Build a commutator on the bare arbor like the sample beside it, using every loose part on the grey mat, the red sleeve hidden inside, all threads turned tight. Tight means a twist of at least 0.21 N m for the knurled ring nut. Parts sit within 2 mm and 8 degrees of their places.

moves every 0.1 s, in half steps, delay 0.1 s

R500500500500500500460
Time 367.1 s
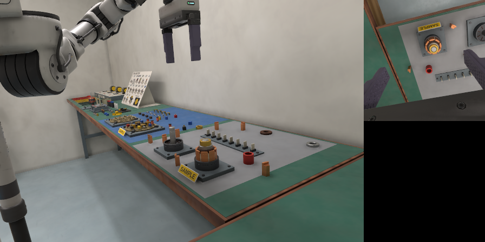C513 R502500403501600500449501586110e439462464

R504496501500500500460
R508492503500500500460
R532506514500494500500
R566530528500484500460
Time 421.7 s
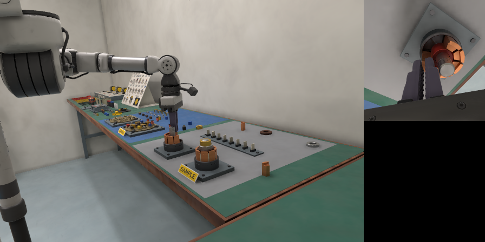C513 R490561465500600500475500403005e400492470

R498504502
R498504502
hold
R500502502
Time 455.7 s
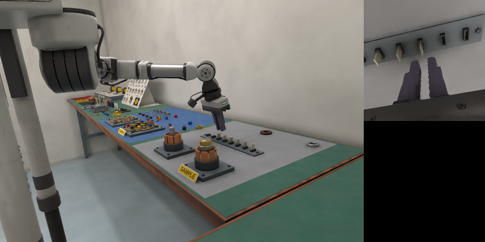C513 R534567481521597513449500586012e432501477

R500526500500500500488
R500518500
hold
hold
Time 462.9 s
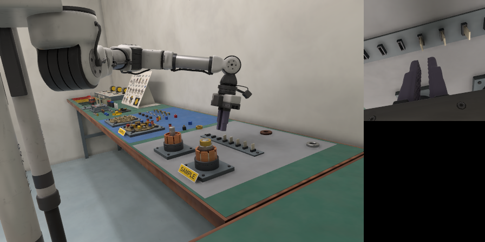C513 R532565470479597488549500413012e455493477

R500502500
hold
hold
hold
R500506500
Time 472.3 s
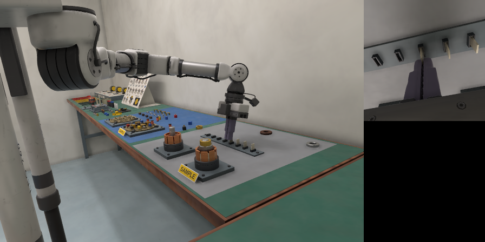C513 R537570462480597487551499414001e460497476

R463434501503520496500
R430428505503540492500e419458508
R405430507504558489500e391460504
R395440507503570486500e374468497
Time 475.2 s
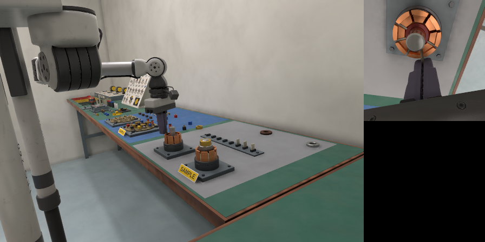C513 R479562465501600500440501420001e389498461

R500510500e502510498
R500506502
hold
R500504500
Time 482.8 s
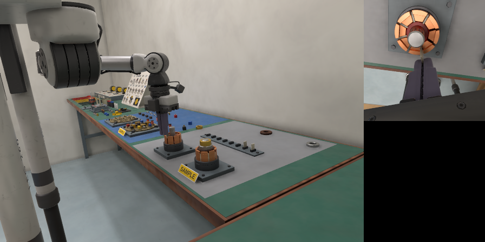C513 R482559450501600500579499439001e392492463

R500520500
R500518500
R502514500
R500512500
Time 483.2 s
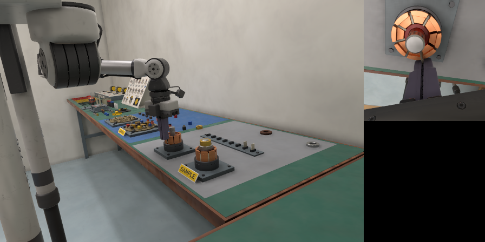C513 R482563450501600500579499439001e393494463

hold
R500502502
hold
hold
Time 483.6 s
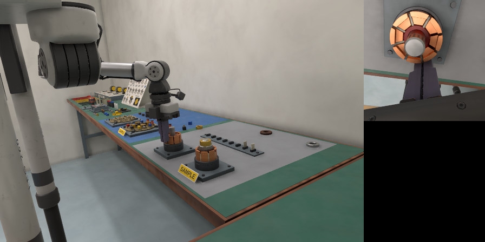C513 R482564450501600500579499439001e393495464

hold
R500500500500500500511
hold
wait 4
R500492498
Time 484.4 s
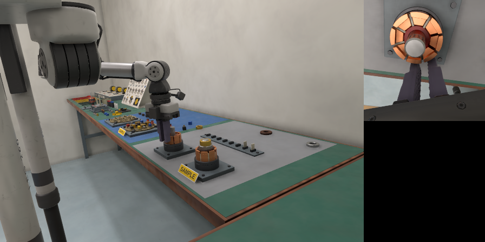C513 R482564450501600500579499439012e393495464

R500476498
R500460500
R500450500
R514448501
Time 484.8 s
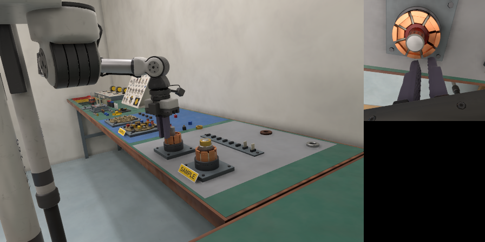C513 R482560450501600500579499439012e393492463

R541454499498502502500e544482526
R572468497495508505500e589488547
R600486496493514507500e622496557
R617500495490520508500e641504554
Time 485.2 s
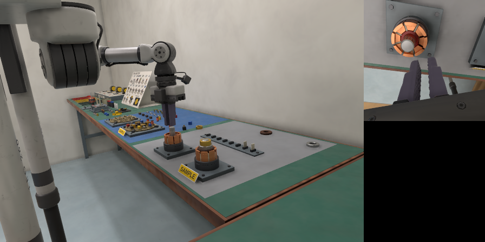C513 R490550450499600498578500437012e402488468

R621510494490524508500
R619518493490524510500
R617524493490524510500
R615530495492524511500
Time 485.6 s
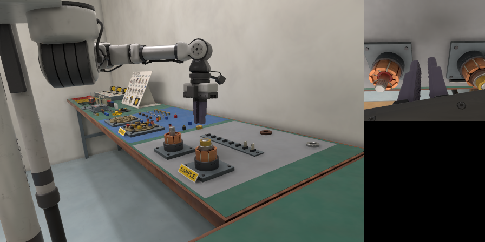C513 R515552449491599492567500426012e434489477

R613538496492524511500
R600544496494520509500
R580550498497512506500
R553546500498508502500
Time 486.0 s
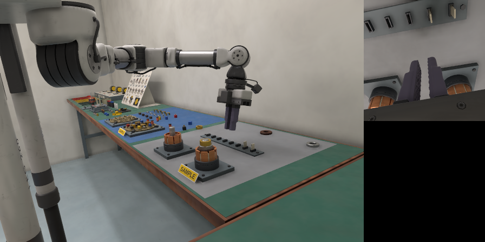C513 R539559447481597488553500415012e463494475

R526534503
R508520501
hold
hold
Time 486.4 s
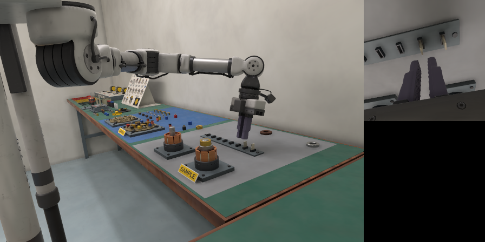C513 R546567447479597487550499414012e471498473

hold
hold
R500506502
R500514502
R500522500
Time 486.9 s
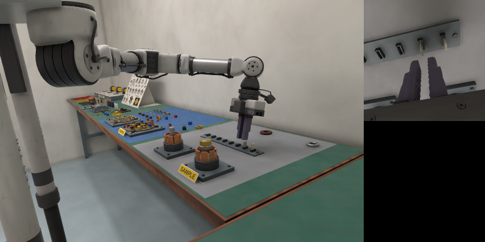C513 R546567447480597487550499414012e470498473

R500524500500500500488
R500516500
hold
hold
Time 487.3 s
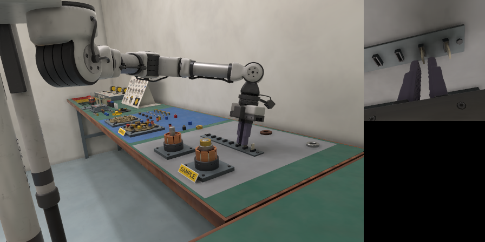C513 R546571447480597487551499414012e471500473

hold
hold
hold
hold
R500498500
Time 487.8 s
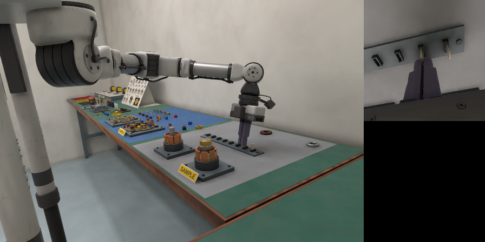C513 R546571447480597487550499414001e471500473

R500488500
R498472500500498500500e498490502
R486454499502492498500e476484508
R467442500503482496500
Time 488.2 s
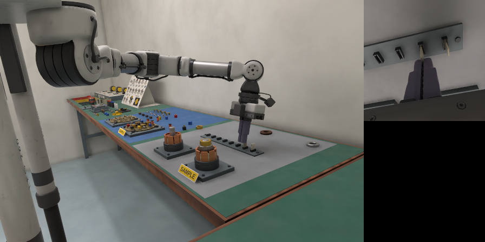C513 R546569447480597487551499414001e470499473

R439436501505464495500
R413440500507446493500
R400452500510434492500
R398466500510430492500
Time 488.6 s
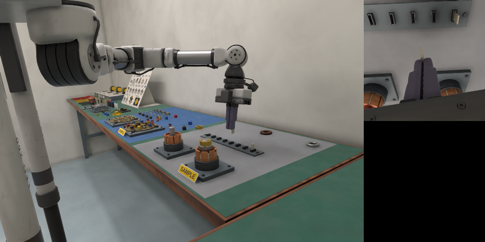C513 R534556447487598487571500429001e454493477

R398476500511428494500
R396482501513430496500
R390492502513432498500e375480473
R387502504513436498500
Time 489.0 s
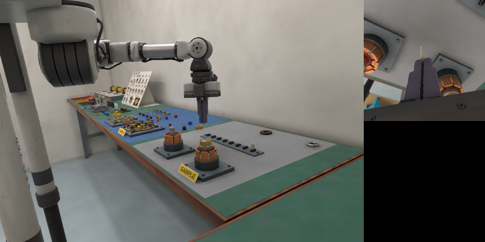C513 R512550447499600492596499474001e426486476

R404516503510450500500
R427526501506466501500
R457530500502482502500
R484524501
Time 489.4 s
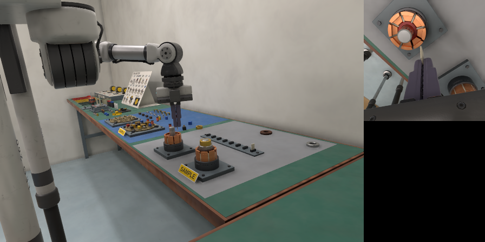C513 R492552448501600500599499511001e404484469

R496514499
R500504500
hold
hold
R500502500
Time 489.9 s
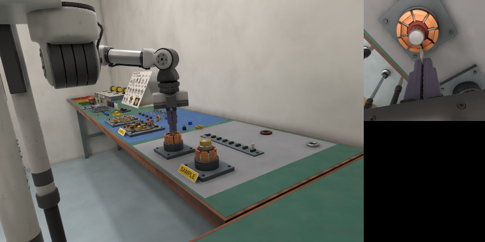C513 R490556448501600500599500513001e402485468

R500506500
R500508500
R500508500
R500510500
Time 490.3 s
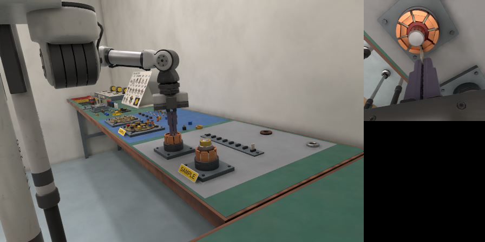C513 R490557448500600500599500513001e402486468

R500514500
R500518500
R500520500
R500520500
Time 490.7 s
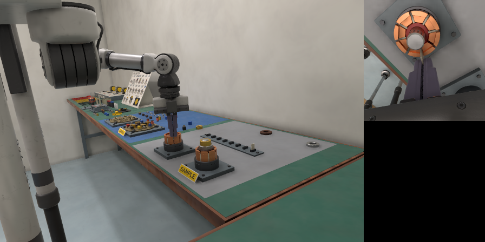C513 R490561448500600500599500513001e403488469

R500518502
R500514502
R500510500
R500508500
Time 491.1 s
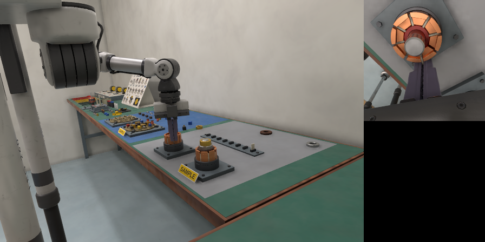C513 R490564448500600500599500513001e403489469

hold
hold
hold
R500500500500500500511
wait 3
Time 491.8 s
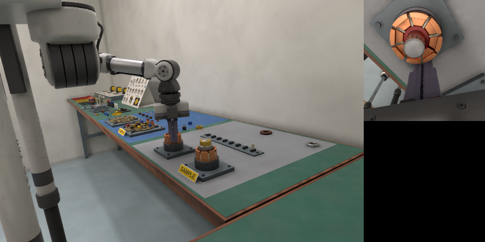C513 R490565448500600500599500513001e403489469

hold
hold
R500494500
R500486500
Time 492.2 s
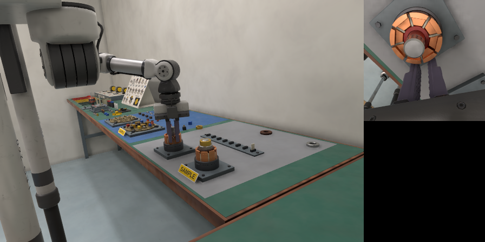C513 R490564448500600500599500513012e403489469

R500476500
R500470500
R511466498500502500500
R529464495500508500500
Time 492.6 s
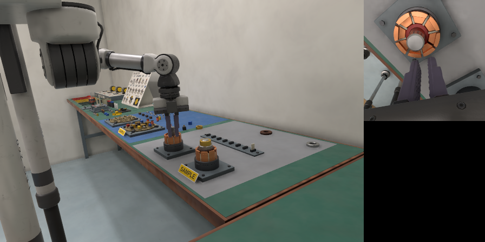C513 R490558448501600500599499513012e403486469

R560468493496522499500
R596478487490542500500
R615490482487558502500e629522540
R615500481486568501500
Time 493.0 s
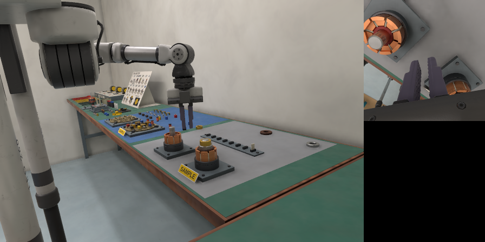C513 R505553446500600495600500491012e416485473

R609508481485572503500
R604512485487572506500
R606520487489570506500
R610528486488568508500
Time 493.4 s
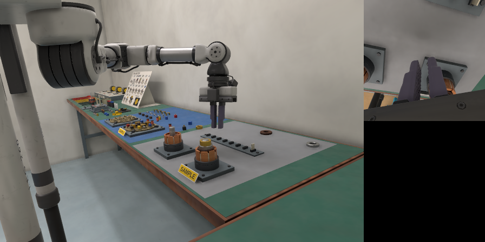C513 R528555442491599487582500442012e445490478

R602538486491560506500
R583544489495546505500
R556542494497528504500
R529532499500512500500
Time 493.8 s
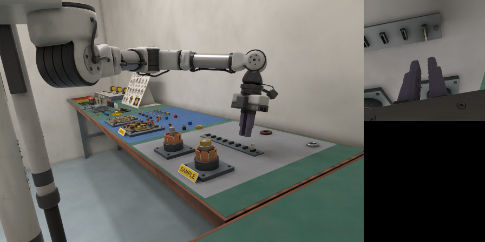C513 R548563439480597487553499415012e472496473

R510520502
R502508502
hold
hold
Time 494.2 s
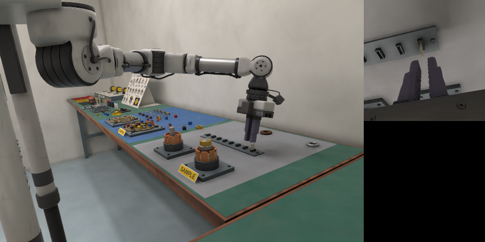C513 R550567439480597487551499414012e476498471

hold
R500506500
R500512500
R500520500
R500524500500500500488
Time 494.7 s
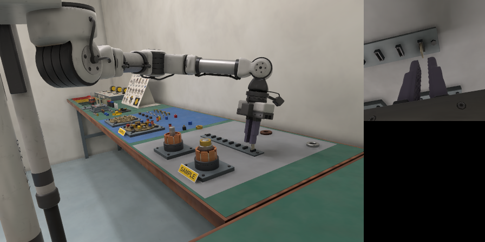C513 R550569439480597487551499414012e476499471

R500518500
hold
hold
hold
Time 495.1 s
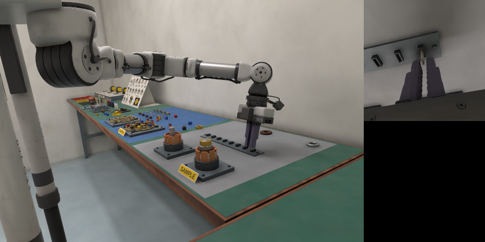C513 R550572439480597487551499414002e476501471

hold
R500498500
R500486500
R498472500500498500500
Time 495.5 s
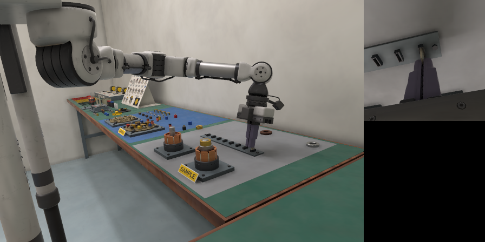C513 R550570439480597487551499414001e476500471

R485454503502486500500
R470442507502470498500
R452440509503450494500e424476525
R439450513505434493500
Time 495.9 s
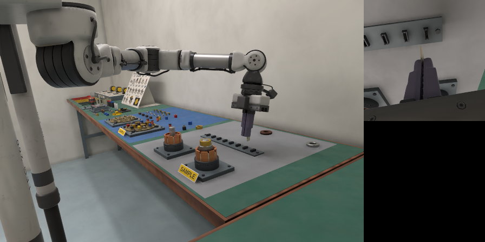C513 R546561440483598486563500423001e472496473

R434462514507428495500
R436472515507426497500
R441480513509426498500
R441484513509424498500
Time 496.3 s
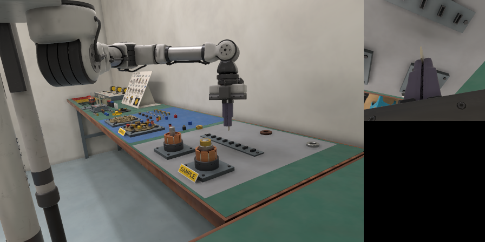C513 R532553443496599485594499466001e451490477

R441486513508424499500
R440488515508426501500e426476493
R438490517508426503500e429476489
R434492518509426504500e425474486
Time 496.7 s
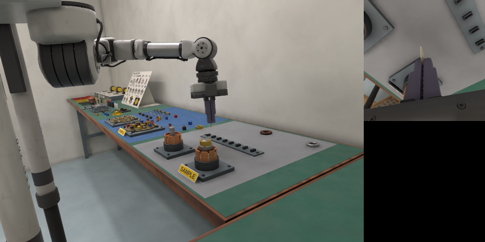C513 R520550447503600491598499520001e434485477

R428496517509426506500
R421506518507428505500
R424518517505436505500
R434526514503450505500
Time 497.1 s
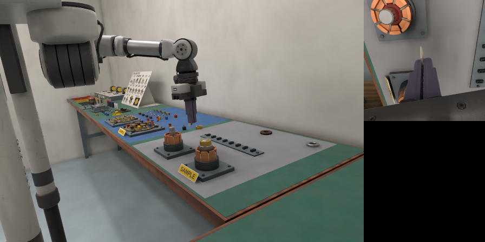C513 R504550451503600499574499567001e418479473

R460528509501472504500
R483522505502490502500
R496514501
R498504500500500500500
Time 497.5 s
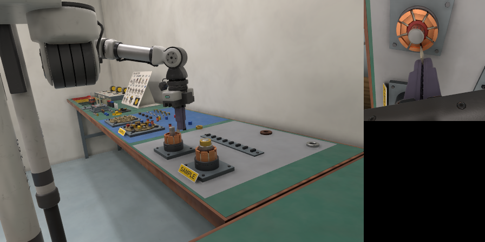C513 R496555452501600500561499580001e410479470

R500500500
hold
hold
R500502500
R500506500
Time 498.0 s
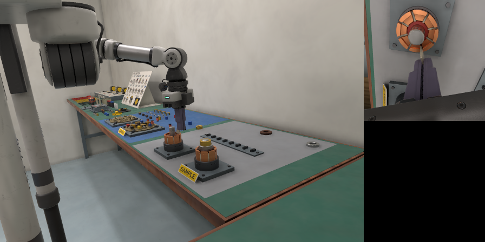C513 R496556452501600500561499580001e409479470

R500508500
R500508500
R500512500
R500514500
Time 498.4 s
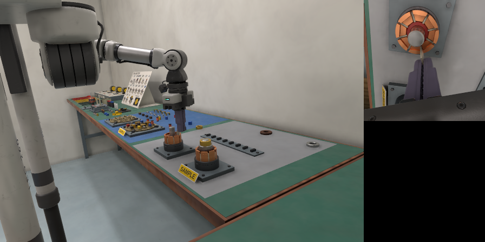C513 R496557452501600500561499580001e410480471

R500518500
R500520500
R500520500
R500518500
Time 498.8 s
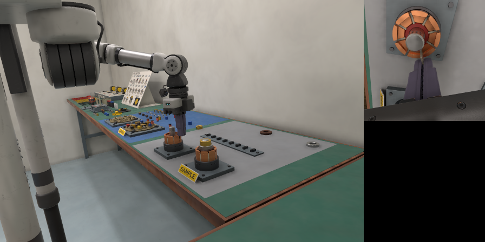C513 R496561452501600500561499580001e410482471

R498514500
R500510500
R500506500
R500504500
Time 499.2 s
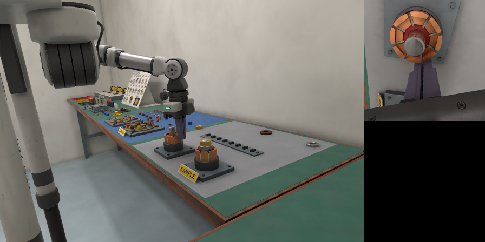C513 R496564452501600500561499580001e411483471

hold
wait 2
R500500500500500500511
hold
hold
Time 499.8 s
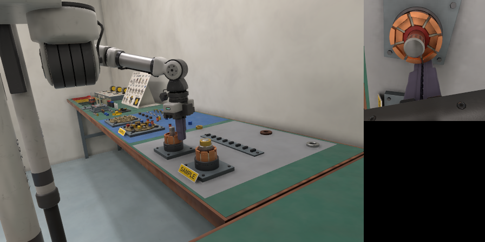C513 R496564452501600500561499580001e411484472

hold
hold
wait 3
R500490500
R502478500500500500540
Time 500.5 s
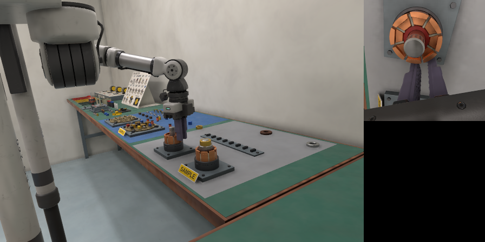C513 R496564452501600500561499580012e411484471

R511464504500500500540
R526454511500500500540
R560452527500500500540
R594458544500500500540e581494523
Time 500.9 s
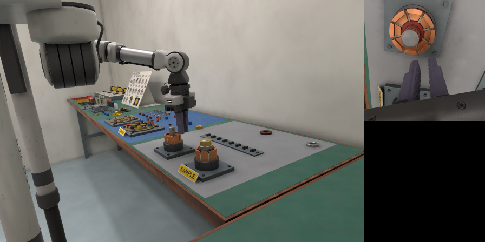C513 R499557453501600500561499580020e412480472

R613472551e601504525
R618486554e608510520
R618500556
R618508556
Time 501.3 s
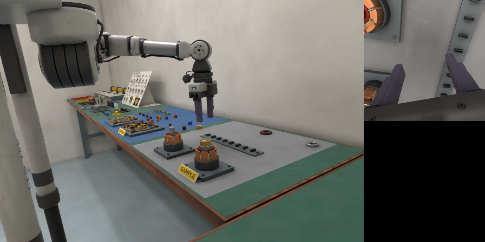C513 R521551463500600500561500580060e432480476

R618514554
R618520554
R616528554
R614534555
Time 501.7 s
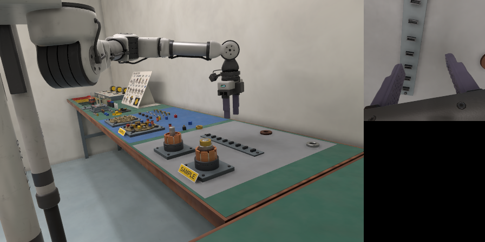C513 R546553475500600499561501580060e456484476

R612544553502498498500
R606550552
R590558543
R569562535
